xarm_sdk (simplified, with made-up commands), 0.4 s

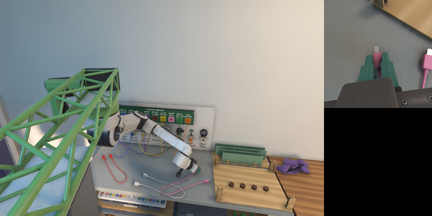R 603 -479 37, 42 -58 -70, -81 -59 0, 15. Base. Camera -387 -212 930, 91 -4 -42, -4 -100 0
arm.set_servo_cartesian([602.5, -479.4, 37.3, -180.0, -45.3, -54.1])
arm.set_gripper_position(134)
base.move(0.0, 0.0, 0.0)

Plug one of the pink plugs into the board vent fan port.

arm.set_servo_cartesian([586.5, -434.7, 117.3, -194.6, -51.9, -43.1])
arm.set_gripper_position(1)
base.move(0.1, 0.0, 0.0)
